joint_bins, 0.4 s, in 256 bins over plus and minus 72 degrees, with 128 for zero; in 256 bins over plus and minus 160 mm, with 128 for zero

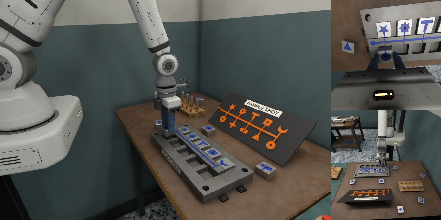R joints -4 36 125 0 18 -10, 480 29 73, 1 0 -100, 24 -97 0, 39. Torso joints 584. Base. Camera 352 -566 400, 18 90 -40, 98 -22 -4

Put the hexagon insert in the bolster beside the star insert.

128 133 126 128 125 128 2 128 128 128 128
